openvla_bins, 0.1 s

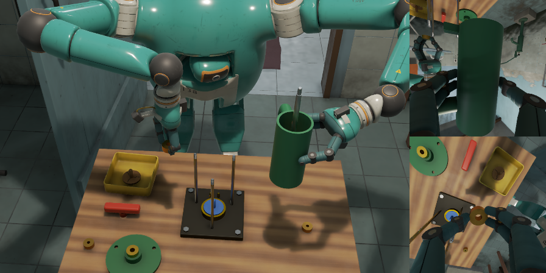R -89 17 1243, -3 68 73, -38 -69 62, 25, tips 0 -22 145, 12 20 146, -12 20 146. L 191 21 1072, -90 42 -14, 39 62 -68, 67, tips 0 43 145, 12 -41 146, -12 -42 147. Base. Camera 1049, -1 -74 -67

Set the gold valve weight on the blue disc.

139 124 116 128 113 116 18 128 128 128 128 128 128 128 128 128 128 128 128 128 128 128 105 128 128 128 128 128 128 128 128 128 128 128 128
